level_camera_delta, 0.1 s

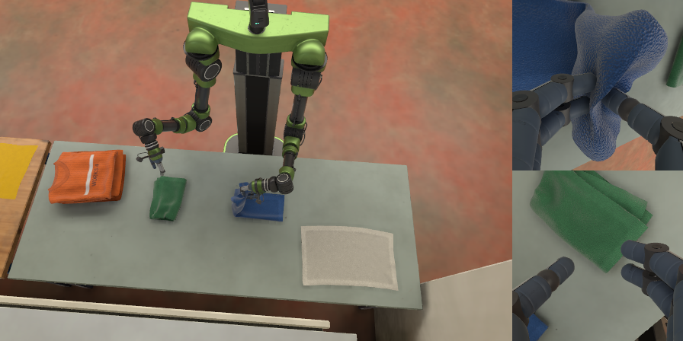R -445 1580 703, -3 97 -25, -56 19 80, 40, tips 0 -29 146, 12 28 147, -12 28 147. L -24 1655 603, -52 85 -1, -85 -52 9, 4, tips 0 12 143, 12 -9 144, -12 -11 144. Base. Camera 2599, 1 91 40, 100 -2 0

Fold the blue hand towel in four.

R500500500500500500499t500500500i500500500m500500500 L534515496501500512496t500481490i500513494m500516493 B500500500
